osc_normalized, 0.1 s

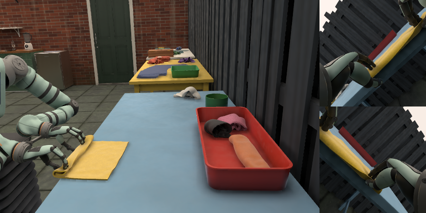R 392 -86 15, 62 -1 -78, 78 -2 62, 6, tips 13 30 104, 18 48 106, 4 49 105. L 380 83 12, 62 -1 -79, -79 2 -62, 37, tips 12 -14 104, 18 -64 106, 3 -65 105. Base. Camera 740 -810 425, -4 96 -29, 100 3 -4

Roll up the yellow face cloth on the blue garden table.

[0.000, 0.000, 0.000, 0.000, 0.000, 0.000, 0.99, 0.000, 0.000, 0.000, 0.000, 0.000, 0.000, 0.000, 0.000, 0.000, 0.003, -0.002, 0.005, -0.005, 0.006, 0.000, 0.06, 0.000, 0.000, 0.000, 0.000, 0.000, 0.000, 0.000, 0.000, 0.000, 0.000, 0.000, 0.000]
